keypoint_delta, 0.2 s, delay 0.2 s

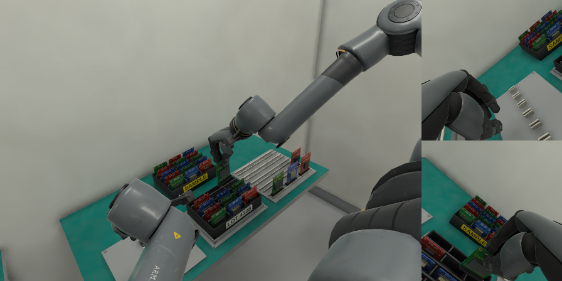R -7 469 650, -4 100 3, -68 -5 73, 0, tips 16 40 123, 24 53 125, 6 54 124, -13 42 56. L -196 465 388, -5 100 6, 63 8 -77, 10, tips 16 -34 123, 25 -60 124, 6 -60 124, -13 -40 67. Camera 643, -5 52 86, 100 9 0

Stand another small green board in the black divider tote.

R478523490499500501499500501t502517493i499490496m500494497r500500500 L500500500496501504502501497t500500500i500500500m500500500r500500500
